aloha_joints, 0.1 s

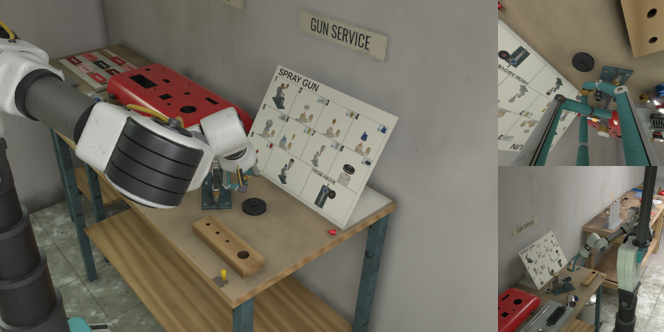R joints 68 79 -103 127 43 -31 -50, 524 -259 102, 49 36 -79, -51 85 8, 44, tips 0 54 154, 12 4 200, -12 15 200. Torso joints 472. Base. Camera -130 -1076 814, 53 65 -54, 78 -63 0
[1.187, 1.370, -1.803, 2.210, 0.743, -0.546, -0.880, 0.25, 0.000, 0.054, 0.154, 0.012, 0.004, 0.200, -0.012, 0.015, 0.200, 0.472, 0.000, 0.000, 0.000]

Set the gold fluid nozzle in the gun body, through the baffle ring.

[1.022, 1.380, -1.756, 2.218, 0.135, -0.399, -0.896, 0.17, 0.000, 0.054, 0.155, -0.002, 0.005, 0.196, 0.000, 0.010, 0.196, 0.472, 0.000, 0.000, 0.000]
